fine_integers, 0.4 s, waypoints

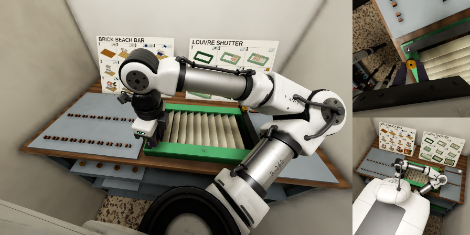R 447 131 915, 0 1 -100, 100 -3 0, 25. Base. Camera 249 18 1240, 68 16 -72, 22 -97 0
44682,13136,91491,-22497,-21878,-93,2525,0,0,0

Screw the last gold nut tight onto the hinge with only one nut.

44746,16115,90930,-22590,-21851,-94,1540,0,-5,1
